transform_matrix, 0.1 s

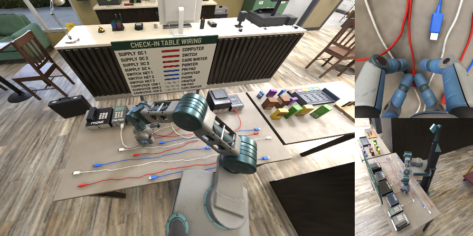R 277 466 24, -1 2 -100, -97 25 1, 22, tips 0 -28 157, 28 0 157, 0 13 159, -14 0 160. Base. Head 16 54. Camera 10 183 721, 57 16 -81, 28 -96 0
matrix: -0.247 -0.969 -0.010 0.277 -0.969 0.246 0.017 0.466 -0.014 0.014 -1.000 0.024; gripper: 0.022; thumb: 0.000 -0.028 0.157; index: 0.028 0.000 0.157; middle: 0.000 0.013 0.159; ring: -0.014 0.000 0.160
base: 0.000 0.000 0.000
head: 0.279 0.941

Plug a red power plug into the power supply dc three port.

matrix: -0.247 -0.969 -0.010 0.278 -0.969 0.247 0.015 0.465 -0.012 0.013 -1.000 0.032; gripper: 0.008; middle: 0.000 0.002 0.154; ring: -0.003 0.000 0.154
